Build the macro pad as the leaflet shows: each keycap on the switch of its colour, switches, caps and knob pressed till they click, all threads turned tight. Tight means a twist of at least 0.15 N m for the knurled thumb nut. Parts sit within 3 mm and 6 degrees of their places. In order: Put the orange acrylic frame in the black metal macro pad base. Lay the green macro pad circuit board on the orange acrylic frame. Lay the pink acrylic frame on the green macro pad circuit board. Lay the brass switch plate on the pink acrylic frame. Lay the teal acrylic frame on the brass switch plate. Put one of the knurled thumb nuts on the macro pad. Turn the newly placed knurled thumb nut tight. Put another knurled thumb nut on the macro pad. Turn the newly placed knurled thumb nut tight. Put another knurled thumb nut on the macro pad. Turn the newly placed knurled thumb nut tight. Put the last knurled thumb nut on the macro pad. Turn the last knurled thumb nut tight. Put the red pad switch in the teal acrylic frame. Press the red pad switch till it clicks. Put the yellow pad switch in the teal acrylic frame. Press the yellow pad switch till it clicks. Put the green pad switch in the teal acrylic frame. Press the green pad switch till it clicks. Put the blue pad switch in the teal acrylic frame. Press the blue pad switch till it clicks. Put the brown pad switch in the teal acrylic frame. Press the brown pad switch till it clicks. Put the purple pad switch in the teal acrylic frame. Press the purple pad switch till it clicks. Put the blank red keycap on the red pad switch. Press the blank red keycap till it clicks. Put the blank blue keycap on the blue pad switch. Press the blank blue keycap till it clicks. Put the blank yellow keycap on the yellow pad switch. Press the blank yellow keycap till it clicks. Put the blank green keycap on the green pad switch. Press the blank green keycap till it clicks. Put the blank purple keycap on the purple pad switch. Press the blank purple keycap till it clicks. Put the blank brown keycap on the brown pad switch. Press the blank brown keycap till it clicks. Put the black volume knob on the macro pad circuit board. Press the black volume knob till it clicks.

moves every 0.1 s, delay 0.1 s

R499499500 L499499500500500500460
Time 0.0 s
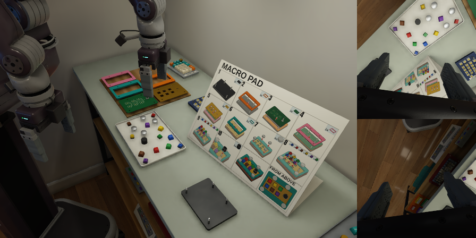C539 R428614370501600500533500594094e395495371 L485607424501600500533500595095e436503442

L498502508500498500460
L496507520500496500460
L495512534500493500500
L494517546500490500500
L493520552500488500500
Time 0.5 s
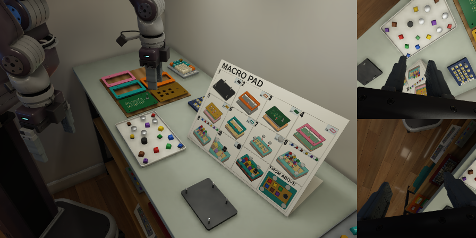C539 R428614370501600500533500594094e395495371 L484613437501600499523501597037e438504449

L492520554500488500500
L492520555501488500500
L493520554501488500500
L492521554501488500500
L492521554501488500500
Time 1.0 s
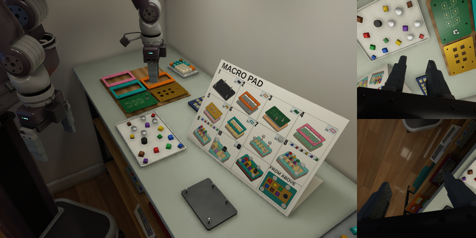C539 R428614370501600500533500594094e395495371 L480624467500600499500501600037e442508465

L492521554501488500500
L493520554501488499500
L493520554501488500500
L493520554501488500500
L493521554501488500500
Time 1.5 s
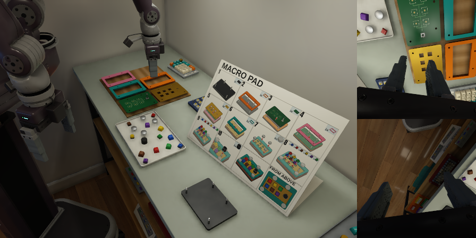C539 R428614370501600500533500594094e395495371 L476636497500600499477501597037e445517485

L493521554501488500500
L494520554502488500500
L493520555502488500500
L493520554501488500500
L494520552501488499500
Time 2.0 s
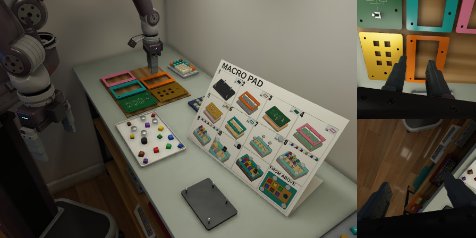C539 R428614370501600500533500594094e395495371 L473648526500600499456501590037e443531504

L494519542501491499500
L496516525501494500500
L498510512
L499504504
hold
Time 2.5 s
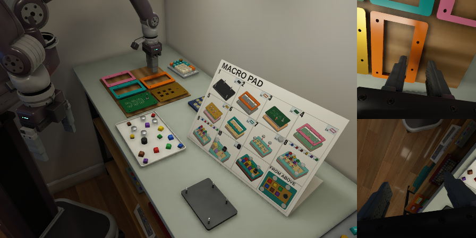C539 R428614370501600500533500594094e395495371 L471656539500600499447501585037e442541512

hold
hold
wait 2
L499498499
L498497498
L498498499
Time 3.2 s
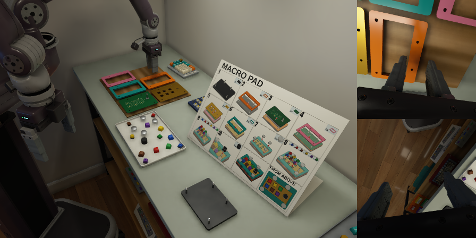C539 R428614370501600500533500594094e395495371 L471655539500600500447500585037e442540512

hold
hold
L500504498
L501510496501501500500
L500512497
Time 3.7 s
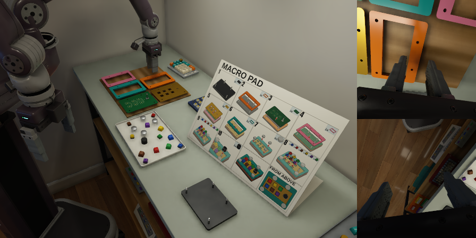C539 R428614370501600500533500594094e395495371 L471657539500600500448500585037e443542512

L499511499
L499510500
L499509500
L499508499
L499506499
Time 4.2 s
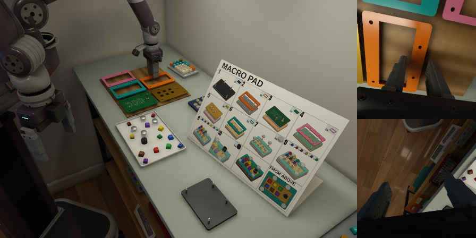C539 R428614370501600500533500594094e395495371 L471663538500600500448500586037e444548513

hold
hold
hold
hold
L499499500500500500464
hold
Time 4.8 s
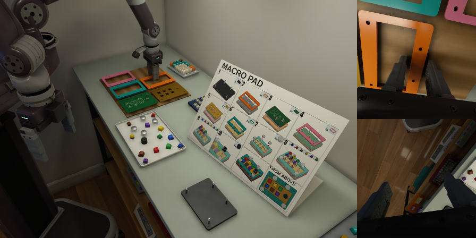C539 R428614370501600500533500594094e395495371 L471665538500600500448500586037e444548513

hold
hold
L498491499
L498477499
L501467488500504499500
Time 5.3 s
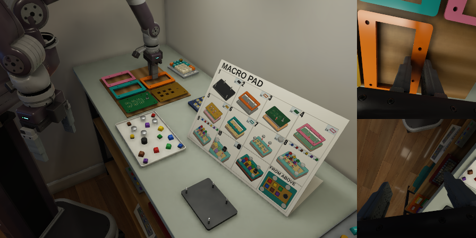C539 R428614370501600500533500594094e395495371 L471662538500600500448500586022e443544512

L504464470499509500500
L506468454499512500500
L508476444500514500500
L509481441500514501500
L508483441499514501500
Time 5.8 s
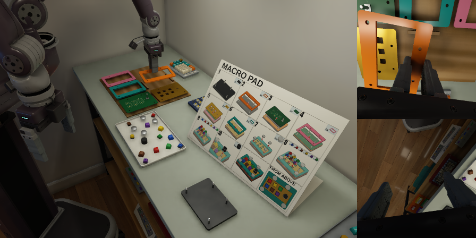C539 R428614370501600500533500594094e395495371 L475647518500600501466499594022e446527496

L507485449498513500500
L504488462499509500500
L502492476499505500500
L501496489
L500499497499501500500
